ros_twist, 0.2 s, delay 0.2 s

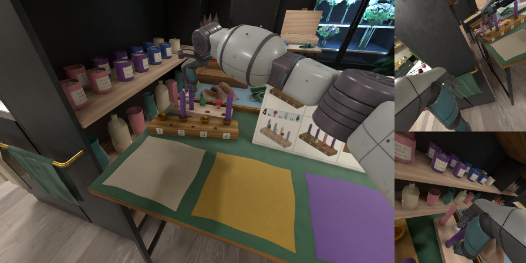R 996 86 123, 1 0 -100, 89 46 0, 37, tips 22 30 153, 30 88 155, 6 87 154. L 409 599 154, 0 0 -100, -100 0 0, 119, tips 21 13 152, 30 -130 154, 6 -130 154. Base. Head 4 37. Camera 264 6 447, 80 6 -60, 7 -100 0

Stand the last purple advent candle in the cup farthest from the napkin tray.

right_twist: {linear: {x: 0.000, y: 0.000, z: 0.000}, angular: {x: 0.00, y: 0.00, z: 0.00}}
right_gripper: {position: 0.025}
right_thumb: {thumb_x: 0.000, thumb_y: 0.031, thumb_z: 0.000}
right_index: {index_x: 0.000, index_y: -0.041, index_z: 0.001}
right_middle: {middle_x: 0.000, middle_y: -0.041, middle_z: 0.000}
left_twist: {linear: {x: 0.000, y: 0.000, z: 0.000}, angular: {x: 0.00, y: 0.00, z: 0.00}}
left_gripper: {position: 0.119}
left_thumb: {thumb_x: 0.000, thumb_y: 0.000, thumb_z: 0.000}
left_index: {index_x: 0.000, index_y: 0.000, index_z: 0.000}
left_middle: {middle_x: 0.000, middle_y: 0.000, middle_z: 0.000}
cmd_vel: {linear: {x: 0.000, y: 0.000}, angular: {z: 0.00}}
head: {pan: 0.00, tilt: 0.00}
